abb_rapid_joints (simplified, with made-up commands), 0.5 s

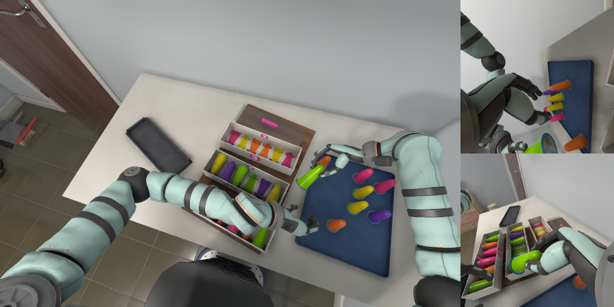R joints 49 44 -26 75 135 -103 36, 496 -169 209, -62 45 -65, 71 68 -20, 17, tips 14 23 104, 18 53 105, 3 53 105. L joints 57 20 -68 110 46 -53 -15, 376 -160 165, 64 -35 -69, 43 90 -6, 35, tips 12 -14 104, 18 -62 105, 4 -62 105. Torso joints 281. Base. Camera 237 -29 760, 39 17 -91, 31 -95 -5
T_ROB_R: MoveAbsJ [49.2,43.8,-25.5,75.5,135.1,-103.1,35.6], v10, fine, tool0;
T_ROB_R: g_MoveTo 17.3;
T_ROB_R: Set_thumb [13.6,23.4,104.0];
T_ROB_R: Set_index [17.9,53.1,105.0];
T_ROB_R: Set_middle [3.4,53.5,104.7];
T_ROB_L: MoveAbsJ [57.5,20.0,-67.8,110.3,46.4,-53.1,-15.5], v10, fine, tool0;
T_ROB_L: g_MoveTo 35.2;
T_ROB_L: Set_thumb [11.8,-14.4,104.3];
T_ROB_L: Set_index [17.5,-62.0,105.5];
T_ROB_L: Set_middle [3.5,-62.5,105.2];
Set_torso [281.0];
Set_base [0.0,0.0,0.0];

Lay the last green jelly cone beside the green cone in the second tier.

T_ROB_R: MoveAbsJ [44.4,46.0,-24.9,83.2,137.4,-105.5,31.1], v100, fine, tool0;
T_ROB_R: g_MoveTo 2.7;
T_ROB_R: Set_thumb [15.0,32.3,101.8];
T_ROB_R: Set_index [17.5,47.3,103.2];
T_ROB_R: Set_middle [4.0,50.8,103.8];
T_ROB_L: MoveAbsJ [65.1,19.0,-67.0,104.5,53.2,-56.5,-15.4], v100, fine, tool0;
T_ROB_L: g_MoveTo 37.4;
T_ROB_L: Set_thumb [12.8,-14.4,104.3];
T_ROB_L: Set_index [17.5,-64.9,105.5];
T_ROB_L: Set_middle [3.5,-64.5,105.1];
Set_base [0.1,-0.1,0.0];
